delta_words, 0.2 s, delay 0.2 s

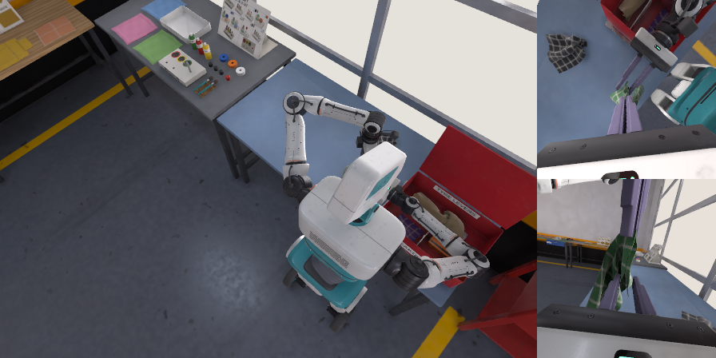R 311 1285 734, -70 7 71, 71 0 70, 28. L 305 1181 726, 0 100 0, -1 0 -100, 3. Base. Camera 1489, -7 87 48, 100 8 0

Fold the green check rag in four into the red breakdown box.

R right 0 L right 0 open 3 B500500500
